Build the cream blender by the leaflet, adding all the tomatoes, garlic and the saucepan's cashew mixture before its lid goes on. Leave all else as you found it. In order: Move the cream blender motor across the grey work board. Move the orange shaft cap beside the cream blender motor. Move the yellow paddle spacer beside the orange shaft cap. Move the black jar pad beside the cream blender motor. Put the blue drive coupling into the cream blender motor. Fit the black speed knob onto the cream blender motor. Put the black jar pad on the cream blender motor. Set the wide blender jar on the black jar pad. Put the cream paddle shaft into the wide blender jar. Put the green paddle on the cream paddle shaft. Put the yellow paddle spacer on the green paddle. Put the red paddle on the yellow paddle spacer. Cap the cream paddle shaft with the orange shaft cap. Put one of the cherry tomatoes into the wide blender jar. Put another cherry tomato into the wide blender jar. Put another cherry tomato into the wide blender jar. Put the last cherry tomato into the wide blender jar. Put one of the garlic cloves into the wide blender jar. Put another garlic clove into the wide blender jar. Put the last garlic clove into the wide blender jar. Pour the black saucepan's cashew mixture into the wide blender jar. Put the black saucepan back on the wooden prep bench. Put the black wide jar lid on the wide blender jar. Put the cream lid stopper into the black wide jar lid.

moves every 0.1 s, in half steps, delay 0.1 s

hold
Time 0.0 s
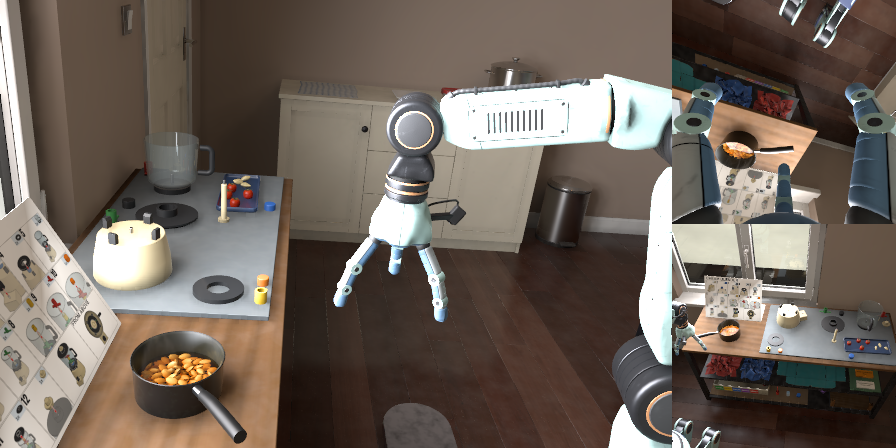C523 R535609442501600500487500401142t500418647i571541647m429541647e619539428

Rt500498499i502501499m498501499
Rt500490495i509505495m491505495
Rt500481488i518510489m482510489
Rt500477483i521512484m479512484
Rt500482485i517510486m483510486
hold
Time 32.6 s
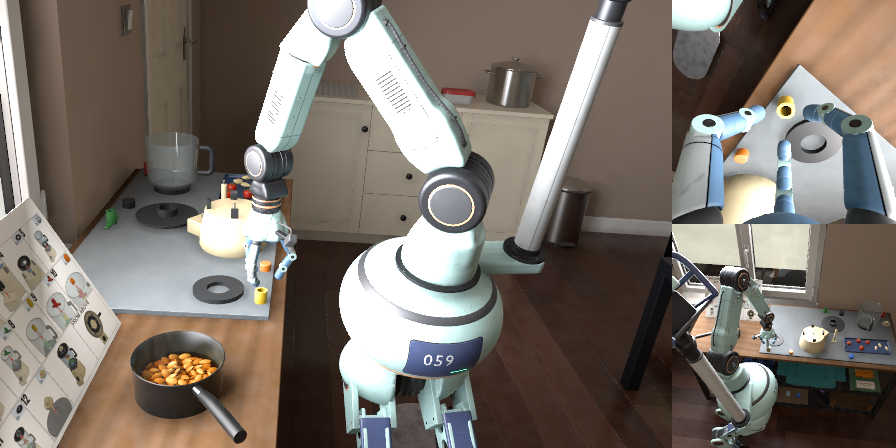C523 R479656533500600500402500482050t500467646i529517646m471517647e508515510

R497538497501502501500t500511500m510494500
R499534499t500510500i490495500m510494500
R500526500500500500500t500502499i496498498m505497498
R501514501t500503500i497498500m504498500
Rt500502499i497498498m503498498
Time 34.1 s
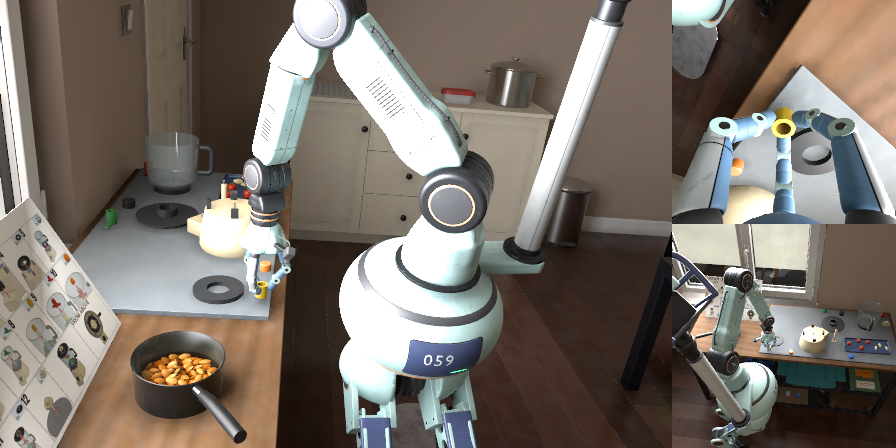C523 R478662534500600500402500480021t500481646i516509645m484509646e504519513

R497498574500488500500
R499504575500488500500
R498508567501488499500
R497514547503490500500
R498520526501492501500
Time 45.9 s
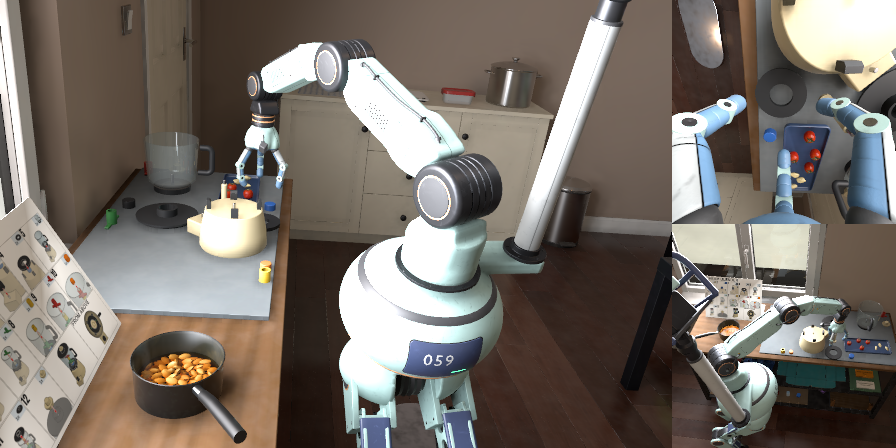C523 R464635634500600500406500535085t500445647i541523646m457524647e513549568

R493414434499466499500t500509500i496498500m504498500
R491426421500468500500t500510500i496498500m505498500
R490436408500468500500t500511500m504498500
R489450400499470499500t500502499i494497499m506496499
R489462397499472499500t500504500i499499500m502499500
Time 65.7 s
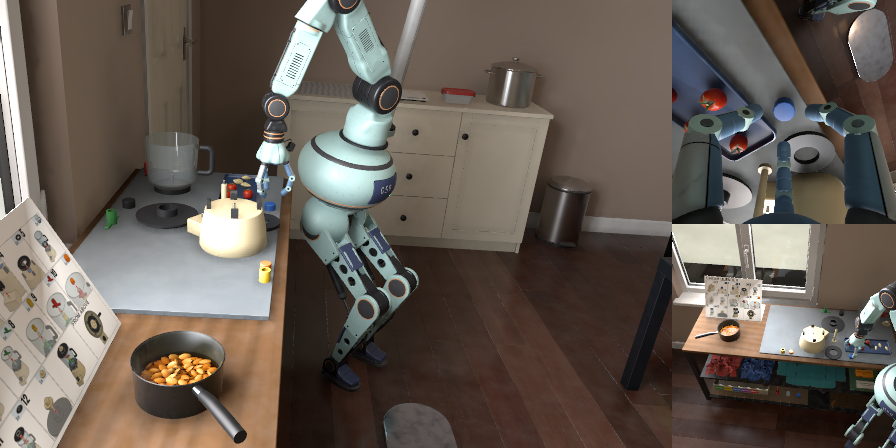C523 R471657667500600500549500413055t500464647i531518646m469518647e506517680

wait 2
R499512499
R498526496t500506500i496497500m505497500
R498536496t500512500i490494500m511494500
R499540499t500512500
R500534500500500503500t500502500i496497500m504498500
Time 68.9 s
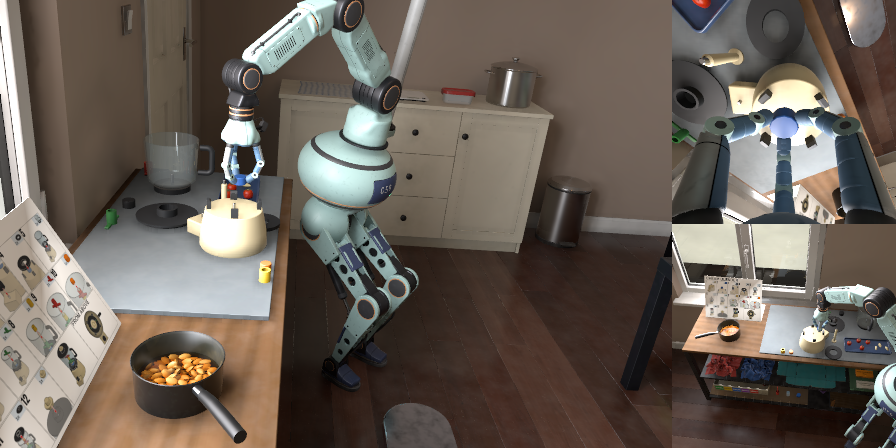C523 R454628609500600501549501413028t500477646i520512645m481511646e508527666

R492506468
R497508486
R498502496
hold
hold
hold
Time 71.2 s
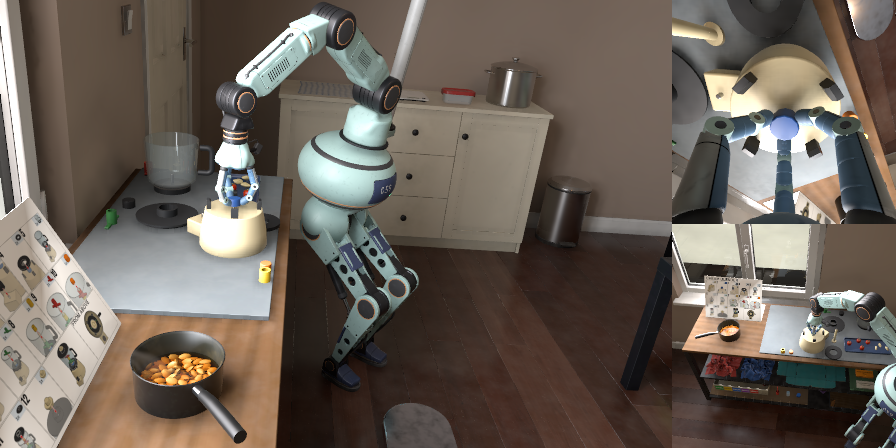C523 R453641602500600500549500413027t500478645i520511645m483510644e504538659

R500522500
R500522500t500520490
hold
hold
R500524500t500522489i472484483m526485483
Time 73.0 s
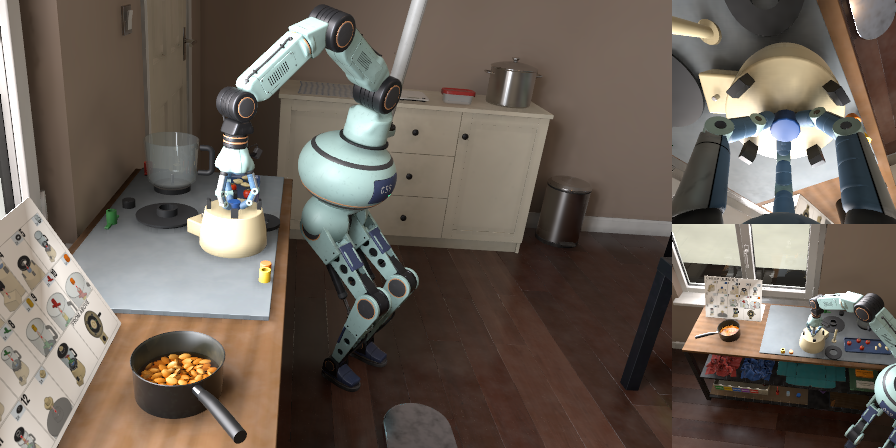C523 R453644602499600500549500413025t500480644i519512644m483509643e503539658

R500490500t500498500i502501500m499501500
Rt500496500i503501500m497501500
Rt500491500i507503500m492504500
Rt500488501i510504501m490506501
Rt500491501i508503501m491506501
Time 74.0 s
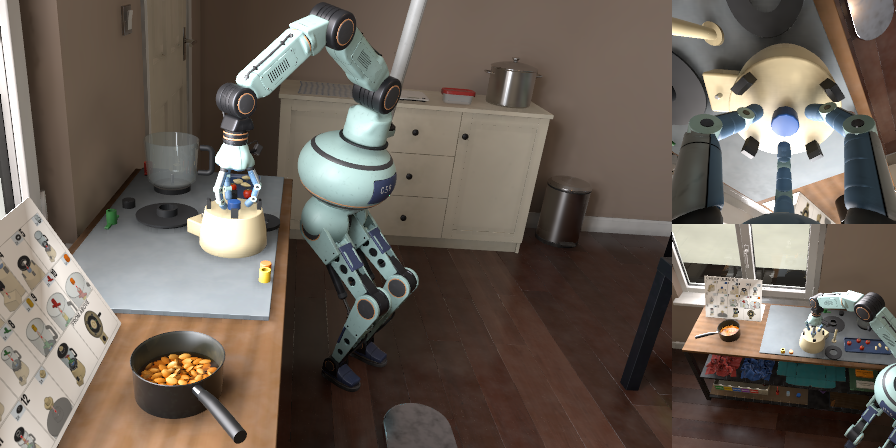C523 R453641602500600500549500413056t500464646i531518646m469518646e504538659

R474466517496522502500
R446478532496526502500
R421492547494528500500
R407508556494526500500
R405516559496524502500
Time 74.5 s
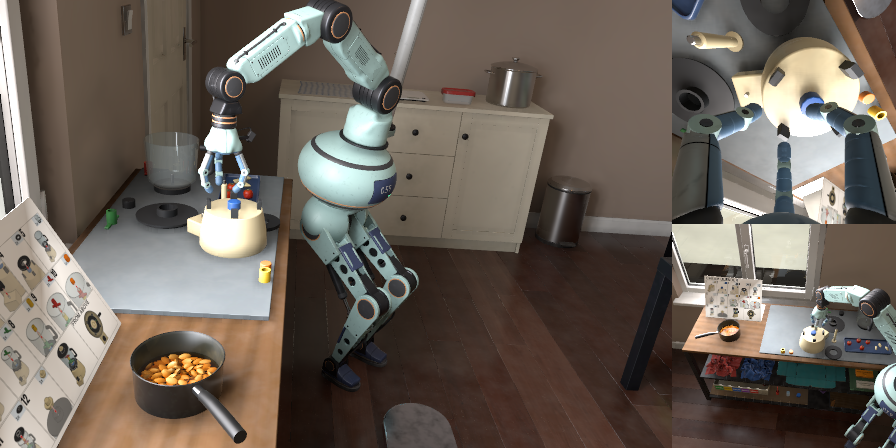C523 R442634609499600497531497405057t500463647i532518647m468518647e500534665

R406520557497526503500
R406522557496528504500
R406522557496528504500
R406522557496528504500
R406522557496528504500
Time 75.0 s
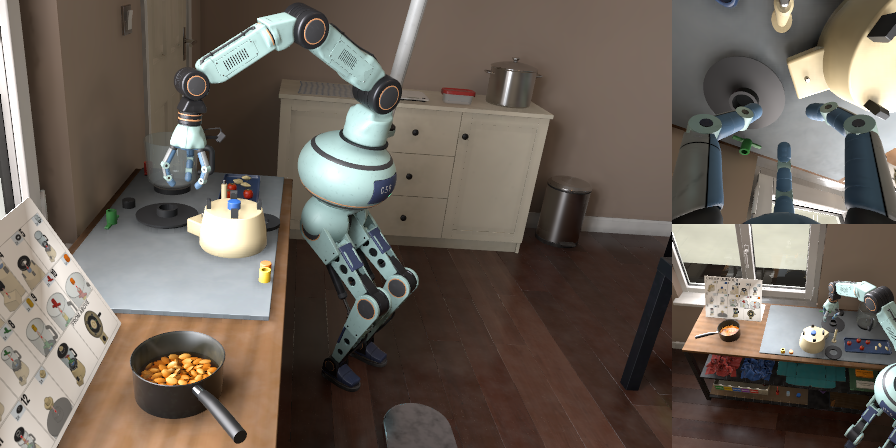C523 R416639624495600493507494400057t500463647i532518647m468518647e485541672

R406522557496528504500
R406520557496526504500
R406522557496526504500
R407526556497526506500
R410532556499524504500
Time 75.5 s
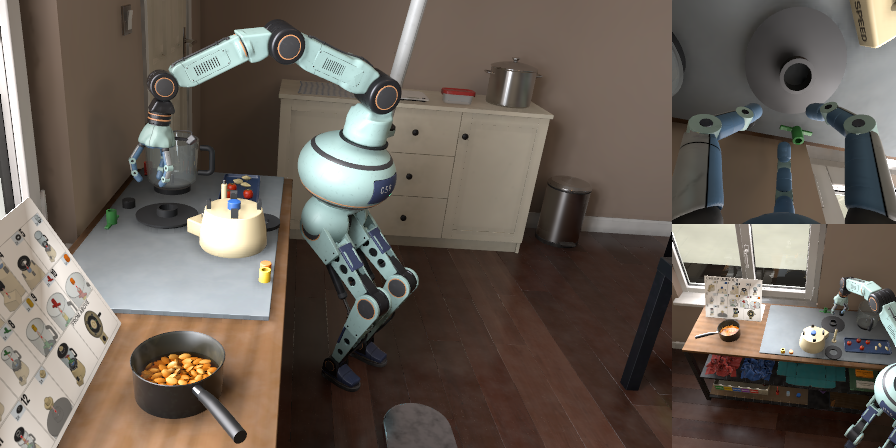C523 R390645639491599491482490402057t500463647i532518647m468518647e470554681

R421540547497526506500
R436546539497528506500
R461538524497522506500
R483528509499516504500
R496514499
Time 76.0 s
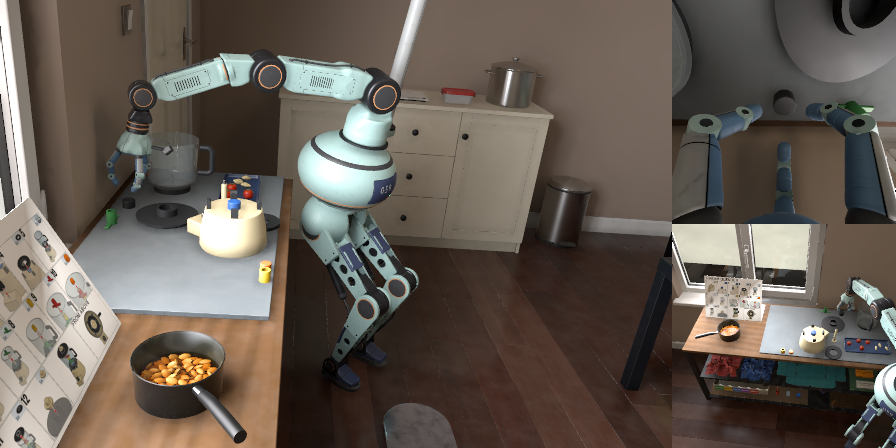C523 R372654651486599493461488409057t500463647i532518647m468518647e459575688

hold
R500500500
hold
hold
hold
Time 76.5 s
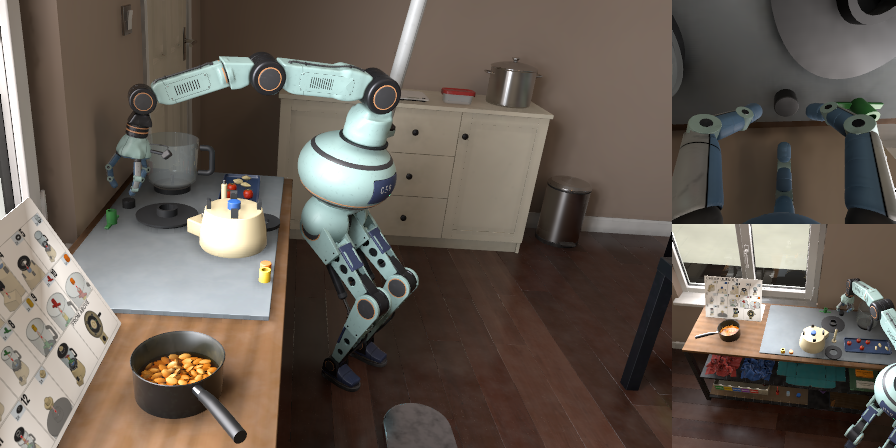C523 R371657651484598493457487411057t500463647i532518647m468518647e459577688

hold
R501512496
R501526493499500499500t500506500i495497500m505497500
R501536493t500512500i490494500m510494500
R500538494t500512500i490494500m510494500
R500534497t500502499i498499499m502499499
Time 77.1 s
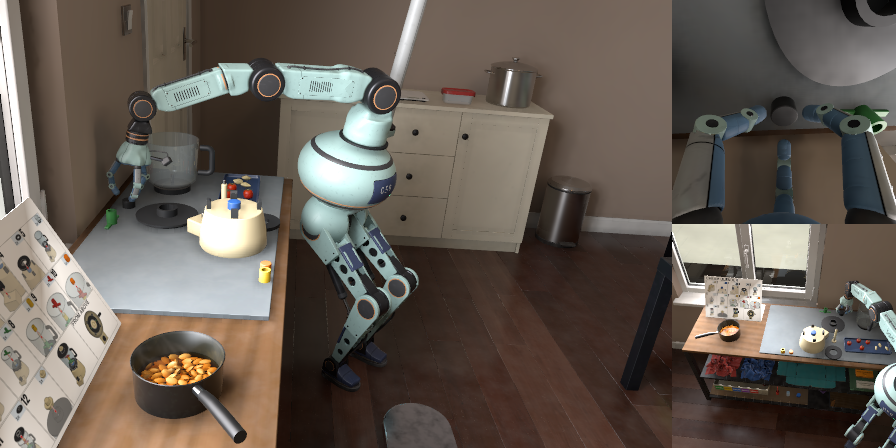C523 R371663650484599493457487411043t500471647i526515647m474515647e459581688

R500528500t500505498i493496497m507496497
R500514500t500502499i498499499m502499499
Rt500507499i493496498m507495498
R500502500t500509497i489494496m511493496
Rt500511497i487492495m513492495
Rt500510496i488493495
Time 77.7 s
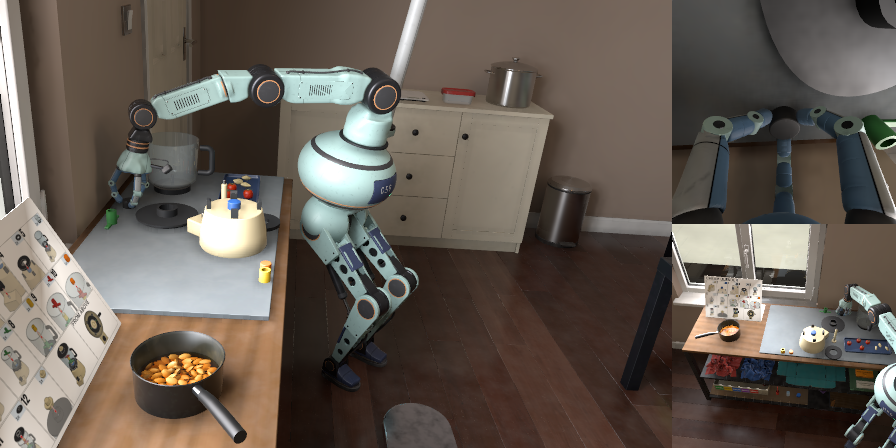C523 R371667649484598492457486411032t500476646i521512645m479512645e459585688

hold
R500498500
R500488500500498500500
R500476500500494500500
R504464498500486500500
R511456494500476500500
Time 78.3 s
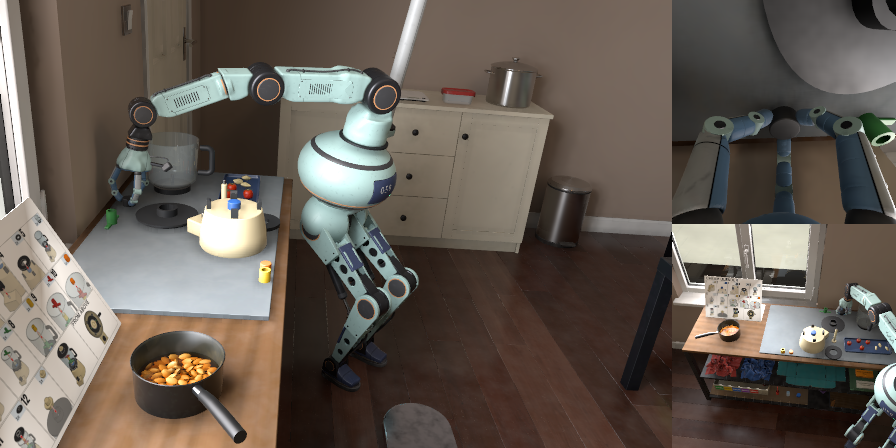C523 R371666649484598492458486410031t500477646i520512645m479512646e459583688

R522450488500468500500
R536446482500464500500
R553444473500464500500m513494494
R567444466501462501500
R578448460503464500500
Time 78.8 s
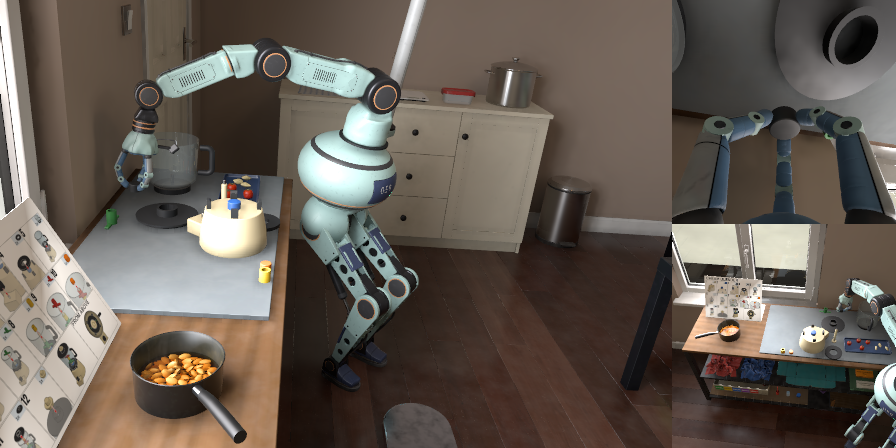C523 R379652645487598488486486402031t500477646i520512645m480512646e463564685

R585452456501466499500
R587456453500468497500
R592460451501470499500
R592466451501470499500i487494495m512493495
R590470453500468500500
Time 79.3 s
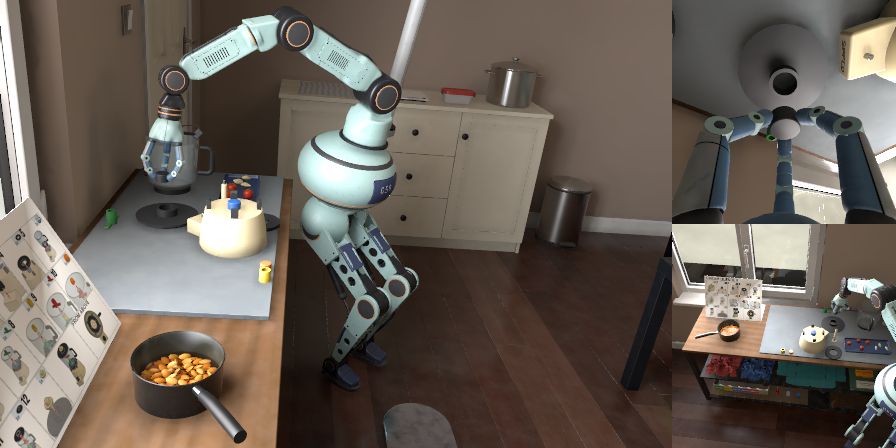C523 R400640635491598485515487402031t500477646i521512645m480512645e478542679

R585480456499466499500
R578490458500464497500
R567502464501462499500
R550512473500462500500
R535522480500464500500
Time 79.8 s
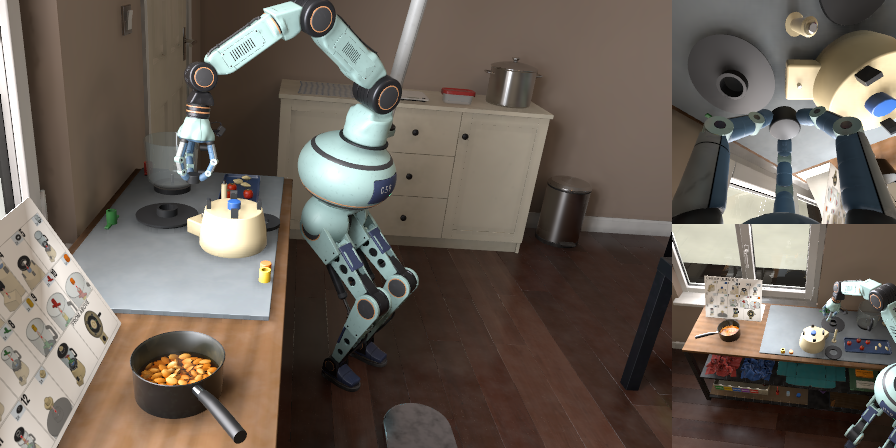C523 R423635623496598483545487412031t500477646i521512646m480512645e491532674

R522530488500468500500
R511528494500476497500
R504520498500486497500
R500510500500494500500
Rt500509497i486494495
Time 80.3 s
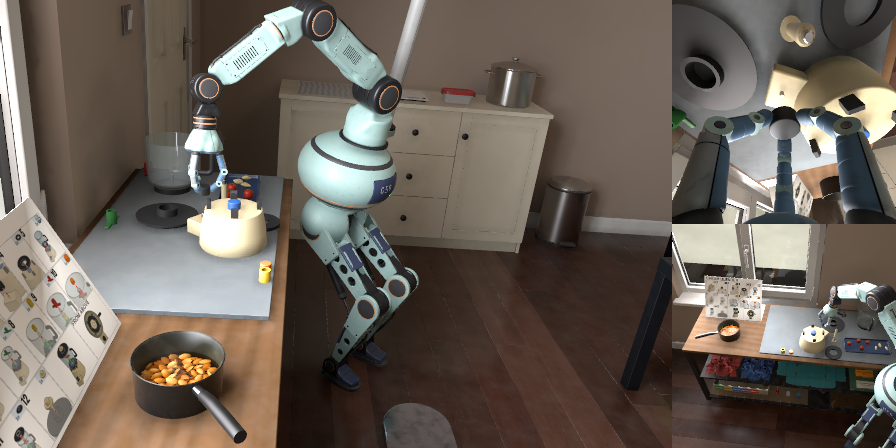C523 R430641619502598483568486428031t500477646i521512646m480512645e491535672

hold
hold
hold
hold
hold
R500514500
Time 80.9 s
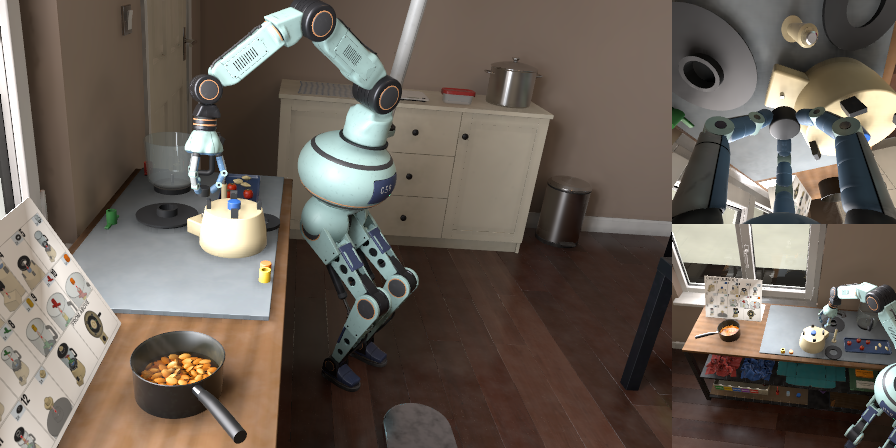C523 R430641619502598483569486429031t500477646i520512646m480512646e491535672

R500530500
R500544500
R501550499
R503544500
R500530500
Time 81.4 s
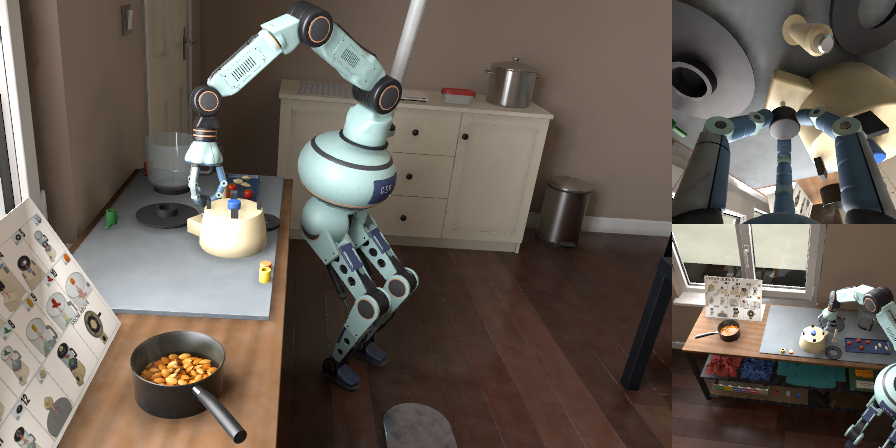C523 R430649619502598483569486429031t500477646i520512646m480512646e488539670

R500524500
R500518500
R500512500
hold
hold
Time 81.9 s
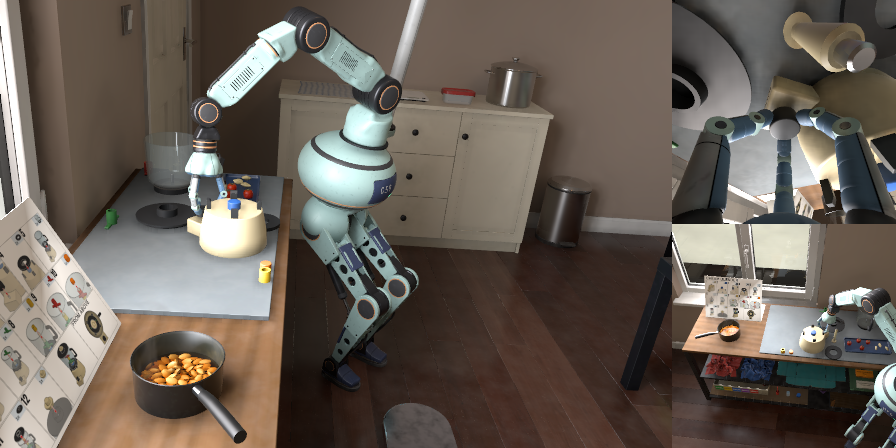C523 R430656619502598483569486429031t500478646i520513646m479512646e487543668

hold
R501506501t500514493i480489488m521490489
R501510501t500520490i473485483m527486484
R500514500t500521489i473485482m528485483
R500514500t500520490
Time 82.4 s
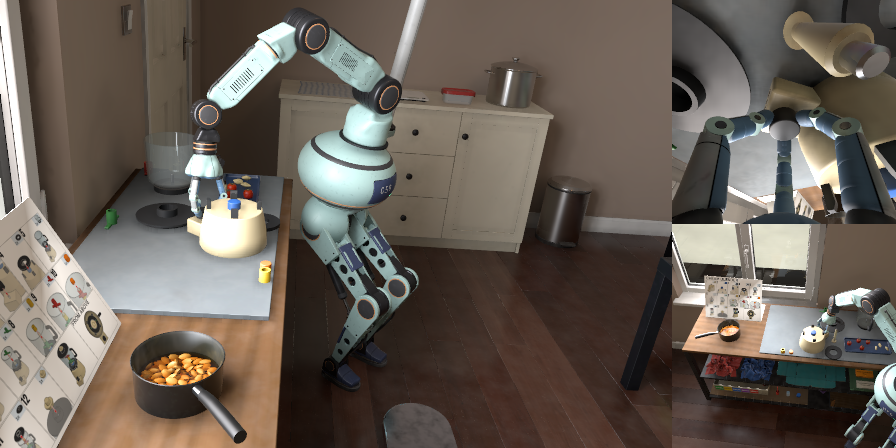C523 R431657619502598483569486429029t500478645i519512645m479512646e487543668

R501518501i474485484
R500520500
R500520500t500520490i476484485m527484483
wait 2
R500524500t500523488i472482481m531482480
R501526501t500524487i471481480m532482479
R501526501
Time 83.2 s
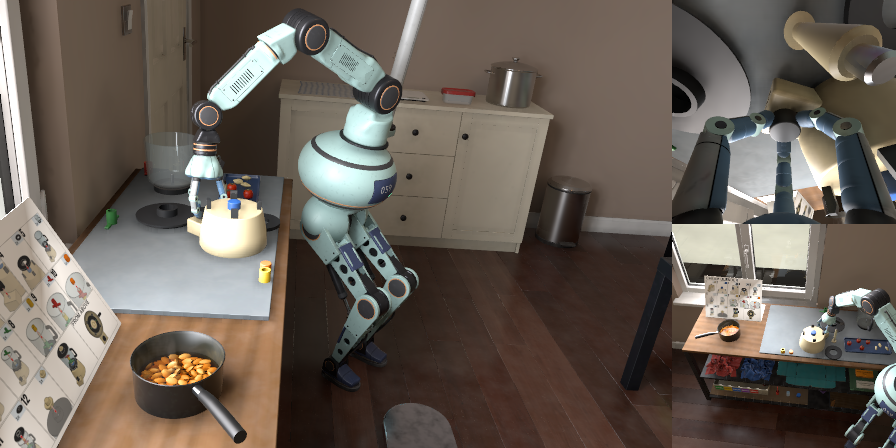C523 R430658619501598482569486429029t500479645i519513644m479512645e486544668

Ri471481480
hold
hold
R501528499
R501532499
hold
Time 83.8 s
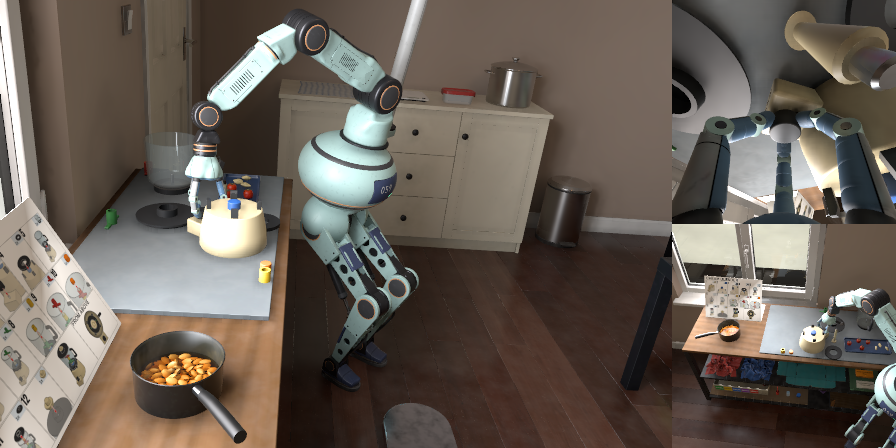C523 R430658619501598482569486429028t500480644i518513644m479512645e486544668

R503530500
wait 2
R503512500t500512495i484489492m518489492
R503496500t500499500i499500500m501500500
R500494500t500498500i502501500m499501500
Rt500497499i503502500m497502500
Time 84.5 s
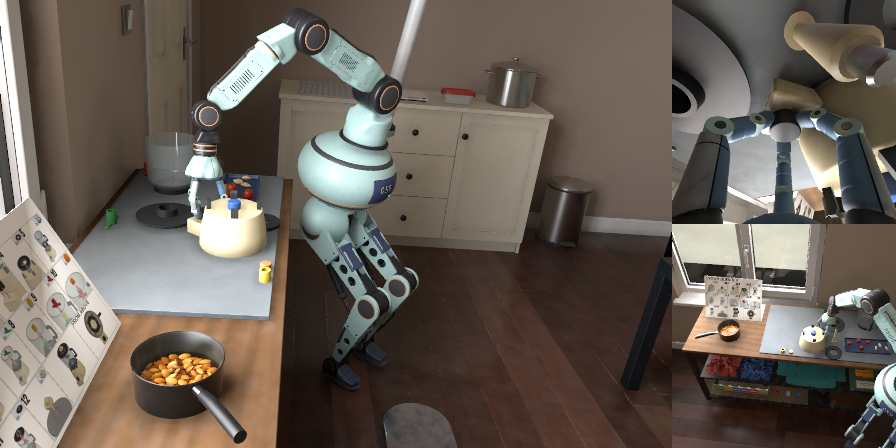C523 R430658619501598482569486429029t500479644i519513644m478512646e487543668

Rt500494500i505503500m495503500
Rt500491501i507503501m495504500
Rt500493502i506501502m496503501
R500496500t500491502i508502502m494503501
R501482499t500482501i516508501m485508500
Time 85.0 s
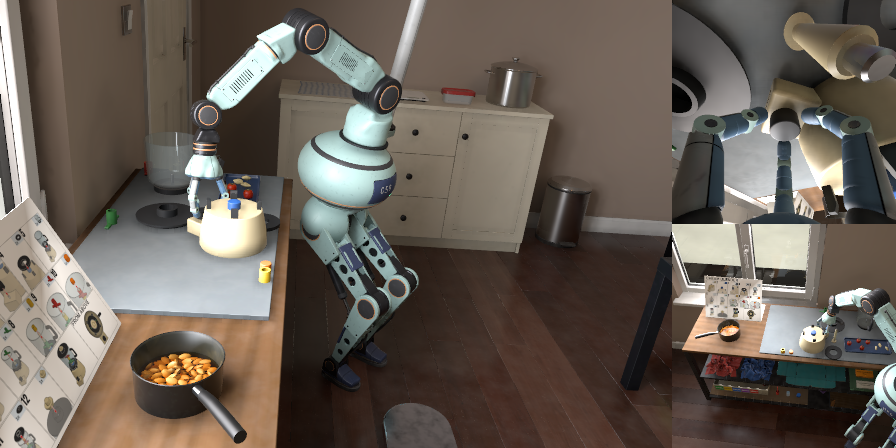C523 R430658619502598483569486429046t500469645i526517646m472516646e487543668

R503462500t500471500i525514500m476513500
R504434501503512500500t500464500i531518500m469518500
R506410503504524501500t500471500i526515500m474515500
R514406508506532500500
R524414512507536498500i507504499
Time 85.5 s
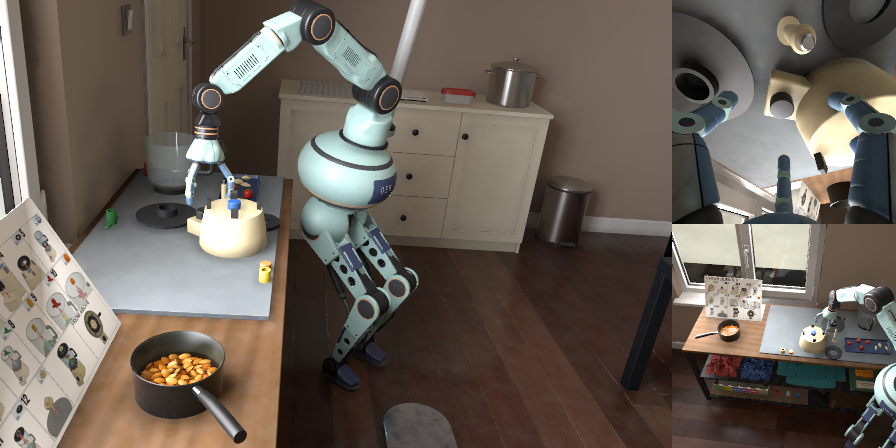C523 R431644619500599484562488423121t500430647i559534648m441534648e491535671

R536440517507536498500
R545462522507538498500
R555488529508538497500
R564510534507538496500
R571536538507534496500
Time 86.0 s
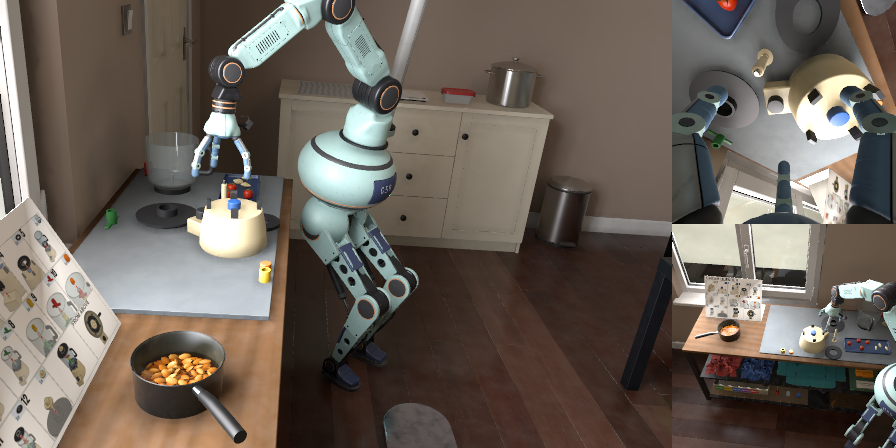C523 R442630625496600491532493405135t500424647i565538647m435538647e503522675

R577554541507532496500
R575570540506532497500
R568576536504532496500
R552580529505532494500
R536576520505532494500
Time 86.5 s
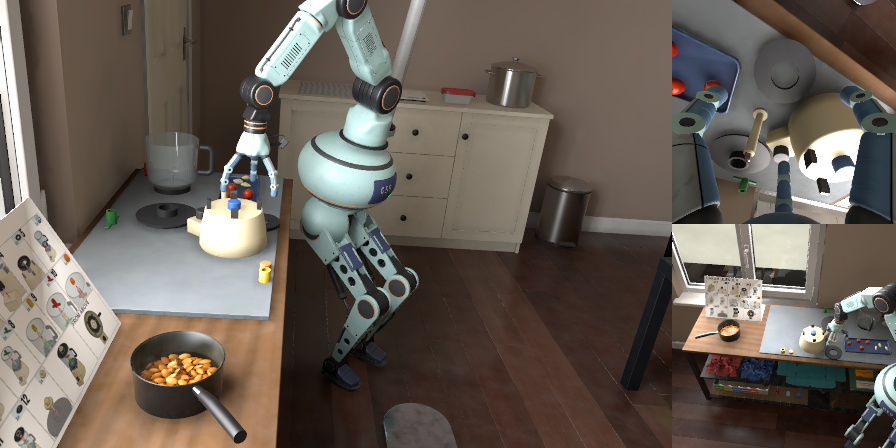C523 R461645636497600497501497400136t500424647i566538647m435538647e510520673

R519558509503524497500
R507540504501516499500
R501520501501508499500
hold
hold
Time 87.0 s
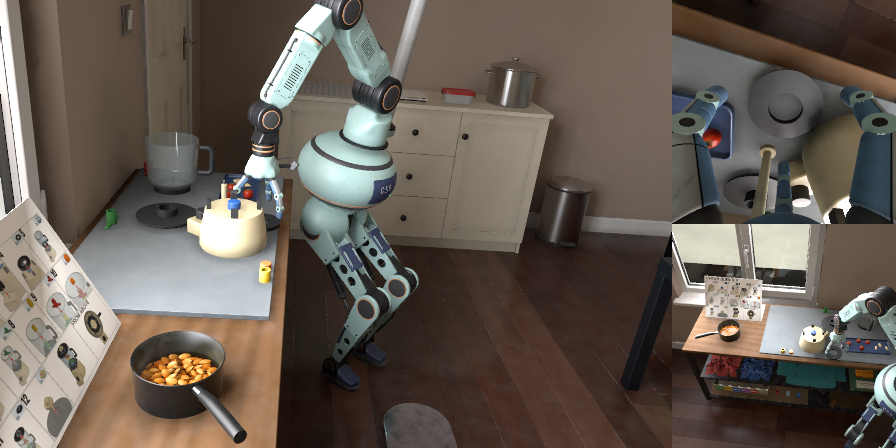C523 R466659639500600500481500402136t500424647i566538647m435538647e507526668

hold
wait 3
R500512500
R501526499
R500536497
R500536497t500507500i495497500m504498500
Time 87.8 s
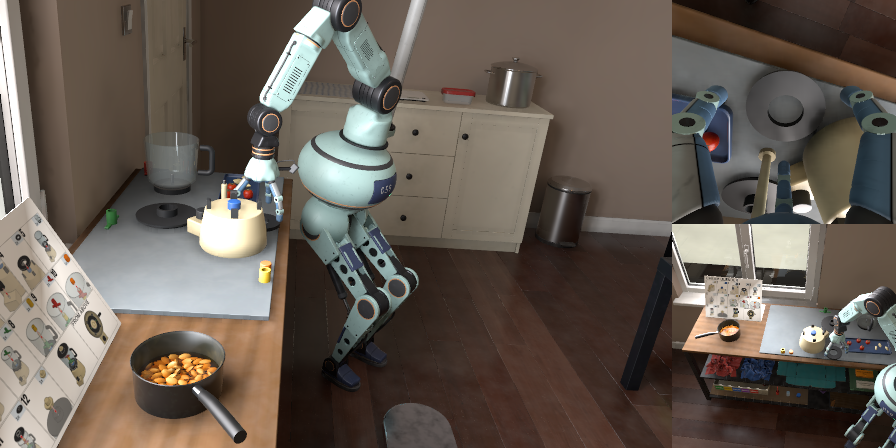C523 R466661639500600500481500402136t500424647i566538647m435538647e506528667

R500534500t500513500i490494500m510495500
R500526500i490494500m509495500
R500514500t500508500i490494500m509495500
Rt500504500i496498500m503498500
Rt500505500i495497500m503498500
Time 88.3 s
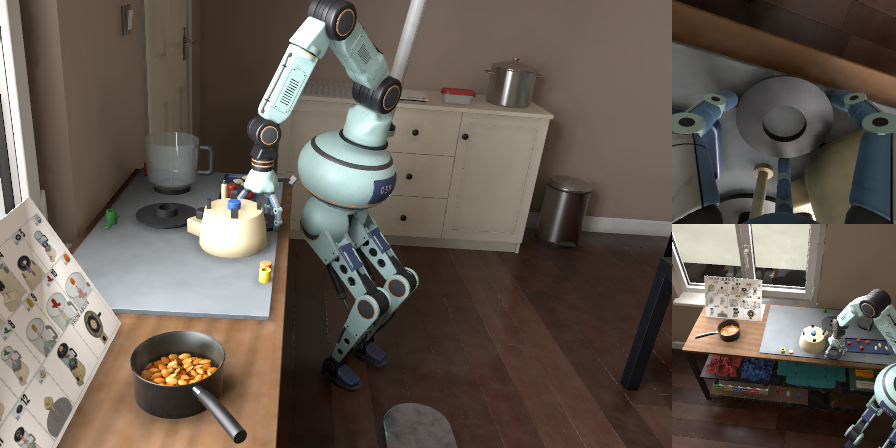C523 R466669638500600500481500402114t500435647i556532646m444533647e504532664

Rm504498500
Rt500501500
Rt500496500i499500500m504498500
R500500500t500501501i494497501
R500488500t500506501i489494501m509495501
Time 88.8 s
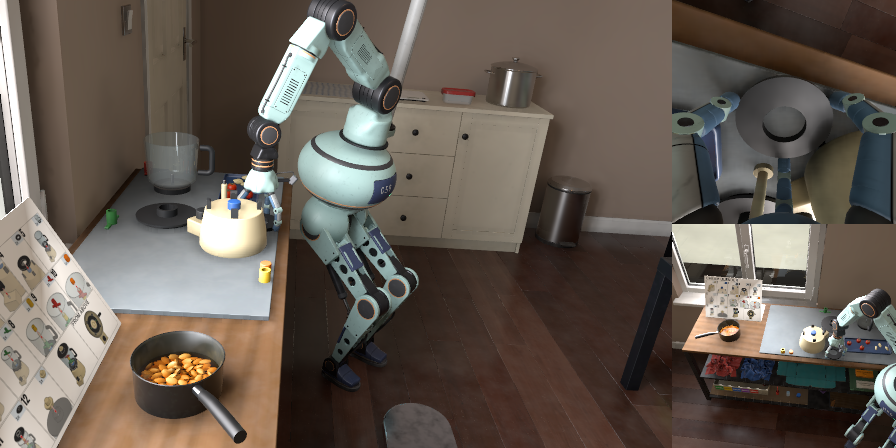C523 R466669638500600500481500402110t500437647i555531646m446531647e504532664

R500472500t500510501i485492501m512493501
R500448500t500509500
R500430500499498499500i488493500
R498410496499496499500
R495400487500496500500
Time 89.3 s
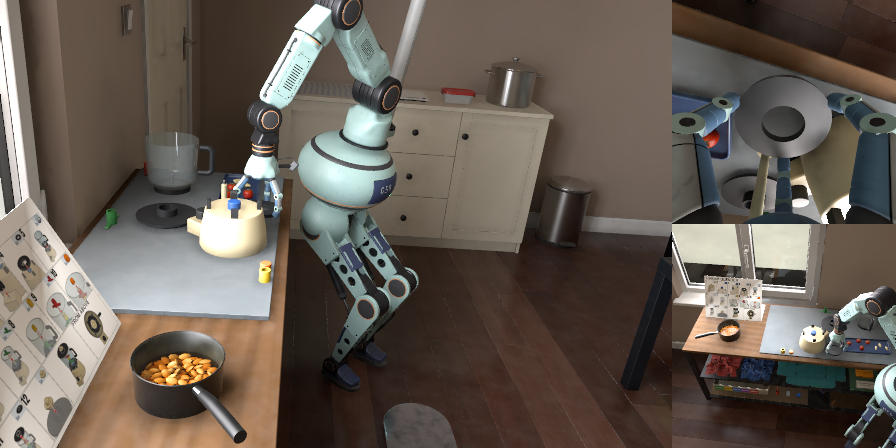C523 R466659638500600500481500402106t500438647i552530647m447530647e507526668

R490402472500496500500
R486408457500496500500
R478428439501494499500
R472450422501494499500
R467476409500496500500
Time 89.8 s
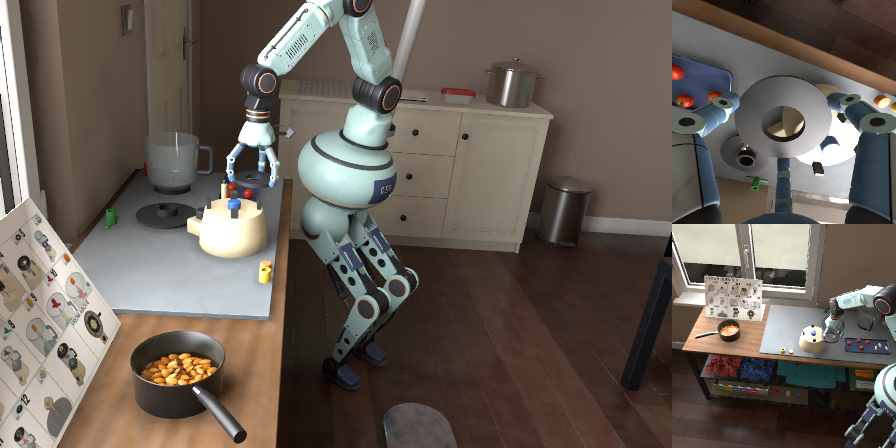C523 R462633627500600500486500401106t500438647i553530647m447530647e514518674

R467496406499496501500
R470510415
R475514433500498500500
R483514451
R490510469497498500500
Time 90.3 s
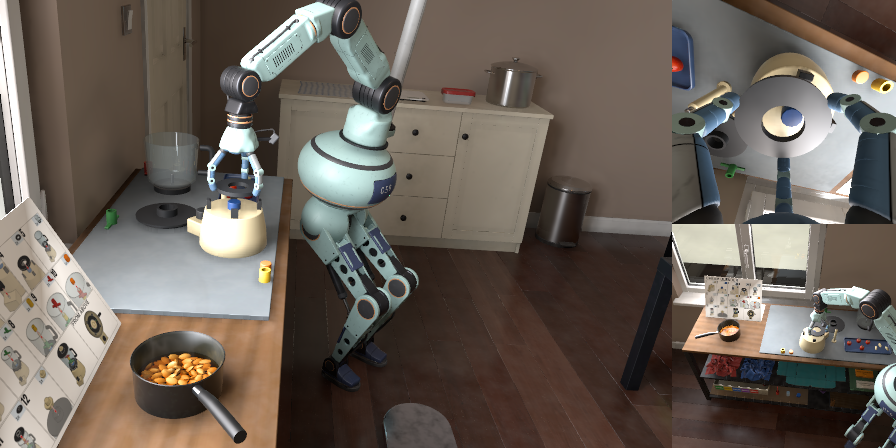C523 R454633605500600501489501401106t500438647i553530647m447530647e507531663

R495506485
hold
hold
hold
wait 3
R499510499m512495500
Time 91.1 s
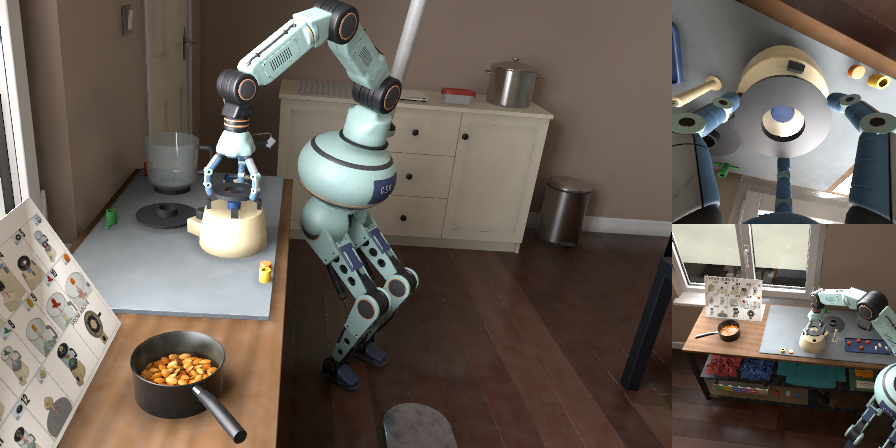C523 R454634602500600500490500401106t500438647i553530647m447530647e505534661

R499520499
R499524499
R500524500
R500524500
R500524500
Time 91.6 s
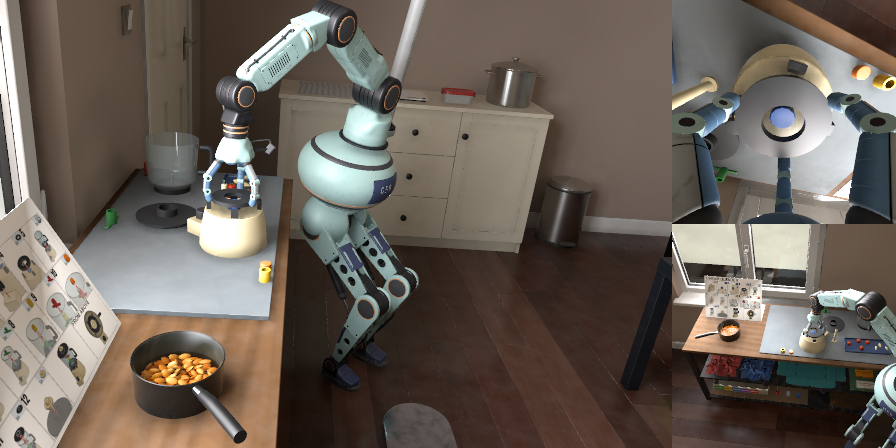C523 R453638602500600500490500401106t500438647i553530647m448530647e504537660

R500522500
R501518501
R500510500
hold
R500500500
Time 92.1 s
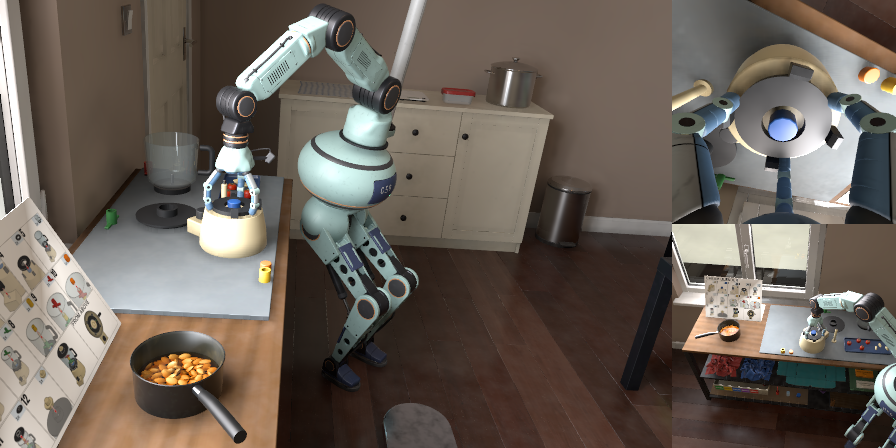C523 R453644602500600500490500401106t500438647i553530647m448530647e504539659

hold
Rt500506500i491495500m508496500
Rt500502500i497498500m503499500
Rt500499500i501501500m499501500
Rt500497500i503502500m497502500
Rt500495500i504502500m496502500
Rt500492500i506504500m493504500
Rt500495500i505503500m495503500
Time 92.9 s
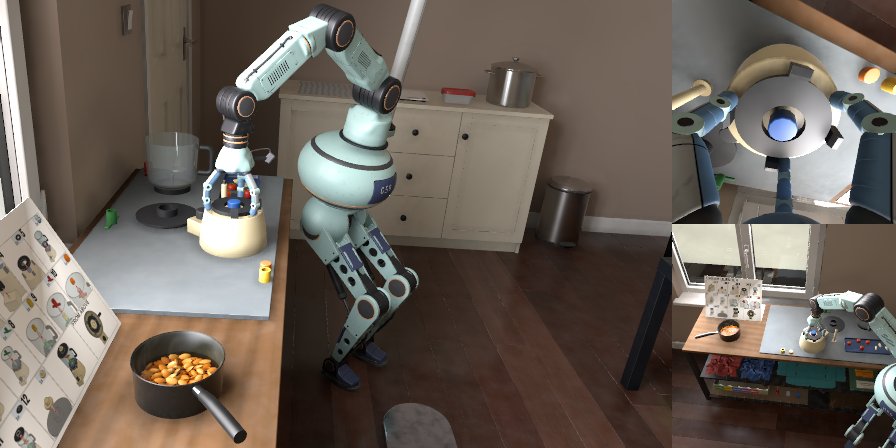C523 R453644602500600500490500401114t500434647i556532647m444533647e504539659

Ri503502500
Rm499500500
hold
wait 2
R500484500
R500468500t500494500i505503500m495503500
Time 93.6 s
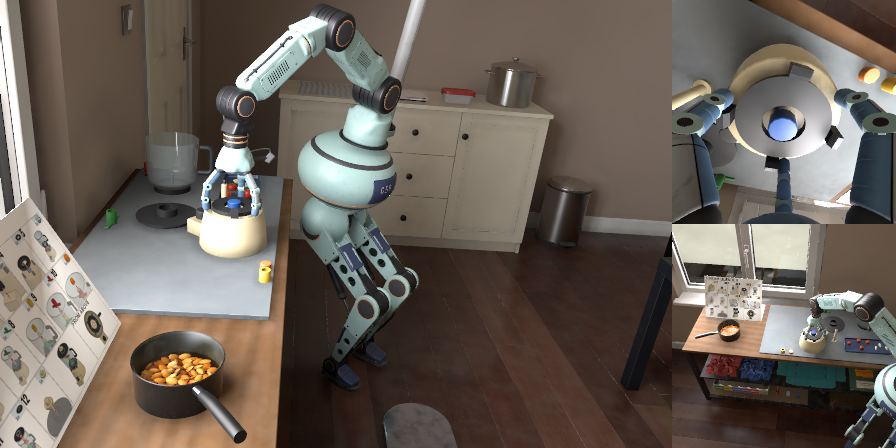C523 R453644602500600500490500401123t500430647i560535647m440535647e504539659

R496460504500506500500t500486498i515509497m484509497
R491464513500512500500t500472488i525515488m475515488
R474470536500516500500t500475487i522513487m478513487
R458478562500520500500t500484490i514508490
R448482577500524500500
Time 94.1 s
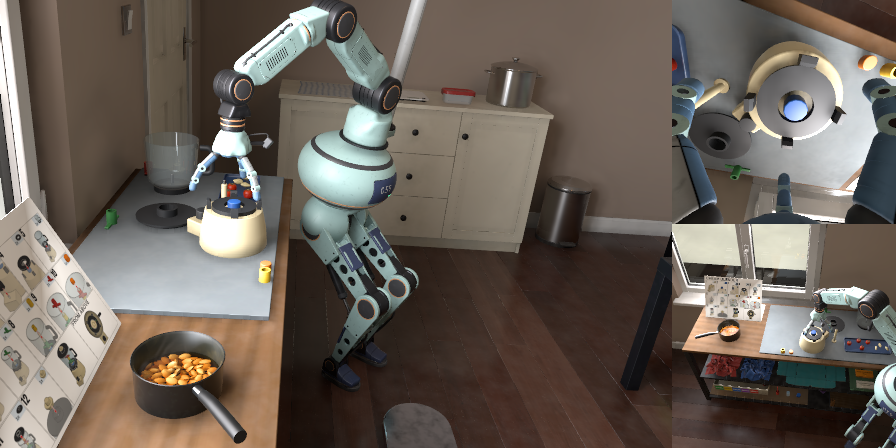C523 R449634607500600499480499402142t500402636i584548637m416549637e504534662

R444484584501526499500t500498499
R442486586501526499500
R441488587501528501500
R441488587501528501500
R442486586500528500500
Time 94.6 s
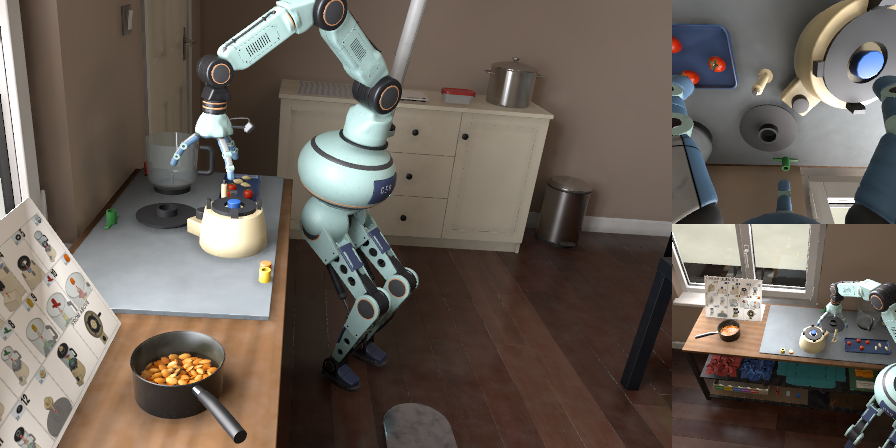C523 R434630630500600499457499410142t500399634i587550634m412551634e497527673

R441486587500528500500
R442486586503526500500
R442488586503526500500
R442488586500528500500
R442488586500528500500
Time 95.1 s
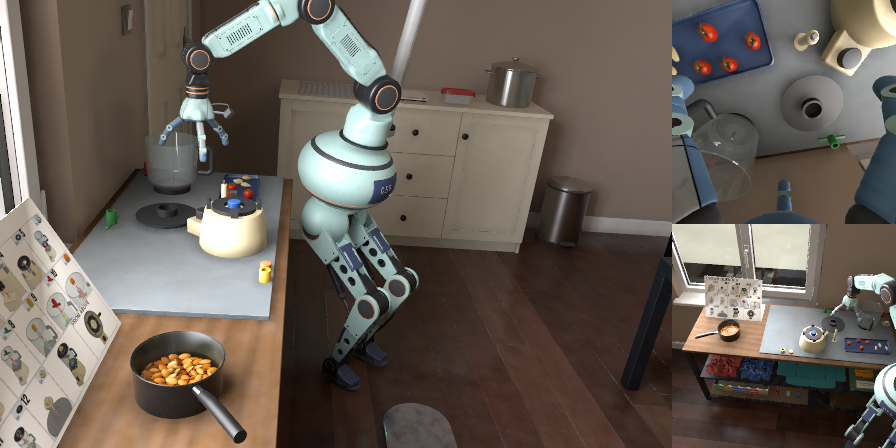C523 R419627651500600500437500422142t500399634i587550634m412551634e489525685

R441486587501528501500
R442488586501526501500
R441486587500526500500
R441488587500528500500
R442488586501528501500
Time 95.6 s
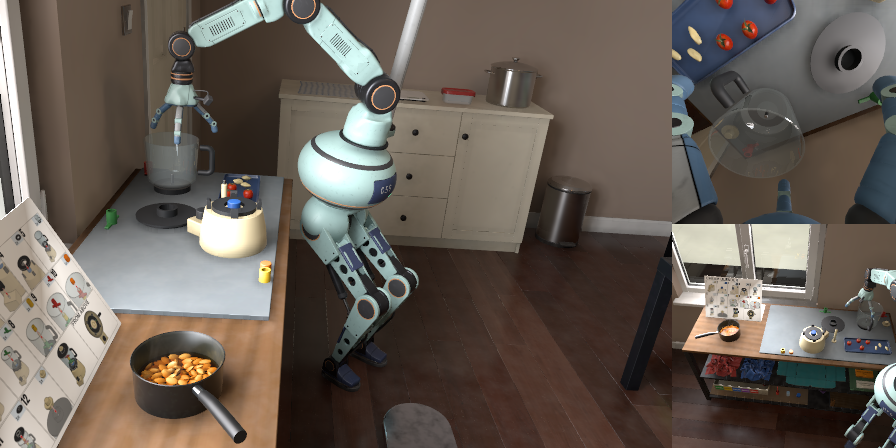C523 R402623677500600499418500443142t500399634i587550634m412551634e480527697

R446492578501524501500
R456498565500520500500
R470508544500516500500
R485512522501512501500
R496508504501508501500
